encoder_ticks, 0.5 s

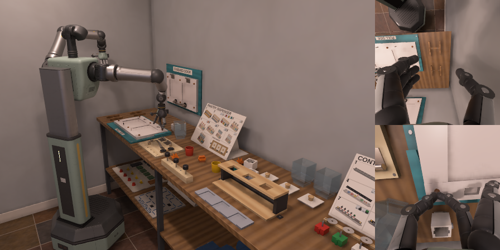R joints 84 76 -110 102 -65 -7 58, 423 -463 883, 1 1 -100, 53 85 1, 0, tips 0 -7 145, 23 97 134, 0 4 146, -23 101 131. L joints 140 18 -133 82 -76 49 12, 578 190 1272, -1 0 -100, 63 77 -1, 76, tips 0 48 145, 23 -46 147, 0 -46 146, -23 -46 147. Torso joints 823. Base. Camera -1442 -1523 1619, 86 39 -32, 41 -91 0
3009,2908,794,3211,1313,1973,2704,0,0,-7,145,23,97,134,0,4,146,-23,101,131,3636,2258,536,2983,1184,2608,2187,76,0,48,145,23,-46,147,0,-46,146,-23,-46,147,823,0,0,2048

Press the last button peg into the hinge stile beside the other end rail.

2976,2886,786,3179,1352,1971,2693,0,0,32,111,23,88,140,0,-47,90,-23,89,140,3632,2250,532,2972,1184,2613,2182,76,0,48,144,23,-46,147,0,-46,146,-23,-46,147,822,0,0,2048
